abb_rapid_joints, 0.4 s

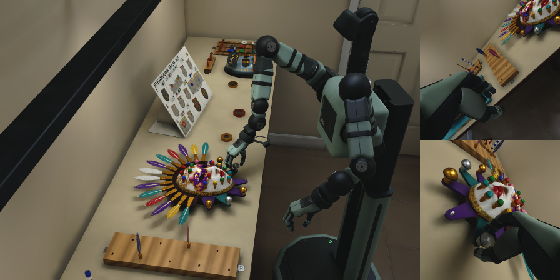R joints 128 6 29 123 20 28 -12, 458 -66 65, 0 0 -100, 94 35 0, 37, tips 12 15 105, 20 64 106, 5 64 105, -9 33 55. L joints 158 10 -70 123 -57 -17 -49, 353 439 240, 0 0 -100, -98 18 0, 27, tips 13 -20 104, 18 -58 105, 3 -59 105, -10 -59 102. Torso joints 772. Base. Camera 708 1356 1249, -8 -80 -59, -99 11 -1
T_ROB_R: MoveAbsJ [127.6,6.0,29.0,122.9,19.6,28.0,-11.5], vmax, fine, tool0;
T_ROB_R: g_MoveTo 37.2;
T_ROB_R: Set_thumb [12.1,14.5,104.8];
T_ROB_R: Set_index [20.5,64.5,105.6];
T_ROB_R: Set_middle [5.4,64.1,105.2];
T_ROB_R: Set_ring [-8.7,33.5,54.8];
T_ROB_L: MoveAbsJ [158.5,9.7,-70.0,123.0,-56.8,-17.4,-48.9], vmax, fine, tool0;
T_ROB_L: g_MoveTo 26.6;
T_ROB_L: Set_thumb [12.6,-19.6,104.3];
T_ROB_L: Set_index [17.6,-58.4,105.3];
T_ROB_L: Set_middle [3.0,-59.1,104.9];
T_ROB_L: Set_ring [-10.4,-59.0,102.0];
Set_torso [772.2];
Set_base [0.0,0.0,0.0];

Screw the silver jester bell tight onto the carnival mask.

T_ROB_R: MoveAbsJ [125.1,16.1,20.0,112.4,-8.9,-1.0,-68.6], vmax, fine, tool0;
T_ROB_R: g_MoveTo 37.0;
T_ROB_R: Set_thumb [12.2,13.9,104.7];
T_ROB_R: Set_index [20.4,64.5,105.5];
T_ROB_R: Set_middle [5.4,63.9,105.2];
T_ROB_R: Set_ring [-8.4,33.7,54.3];
T_ROB_L: MoveAbsJ [158.4,9.9,-70.0,122.8,-56.8,-17.4,-48.9], vmax, fine, tool0;
T_ROB_L: g_MoveTo 26.3;
T_ROB_L: Set_thumb [12.6,-19.3,104.3];
T_ROB_L: Set_index [17.6,-58.9,105.3];
T_ROB_L: Set_middle [3.0,-59.2,104.8];
T_ROB_L: Set_ring [-10.3,-59.1,102.6];
Set_base [-0.1,-0.1,0.0];
